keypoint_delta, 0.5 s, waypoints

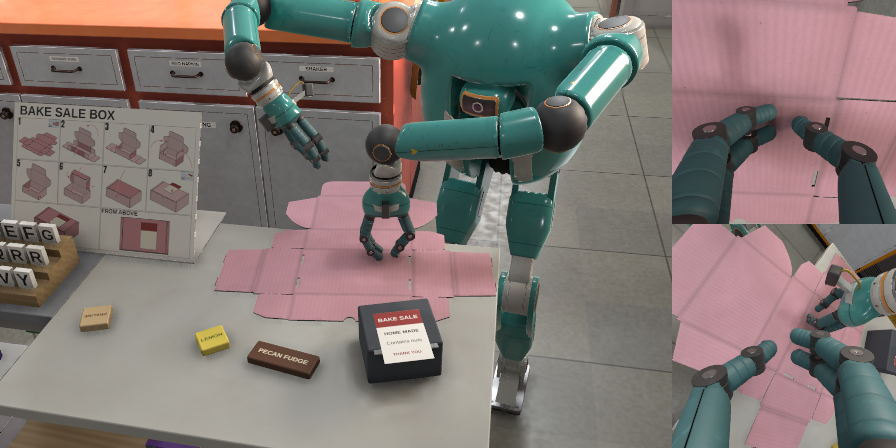R -72 670 1249, 54 82 -17, 41 -43 -81, 12, tips 0 -15 146, 12 14 147, -12 14 147. L 62 820 1133, 0 100 0, 100 0 -8, 14, tips 0 16 146, 12 -15 147, -12 -15 147. Base. Camera 1600, -3 55 83, 100 5 0

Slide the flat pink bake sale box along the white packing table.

R500500500498501503502498496t500500500i500500500m500500500 L561506492505500496498500504t500502501i500500500m500500501 B500500500
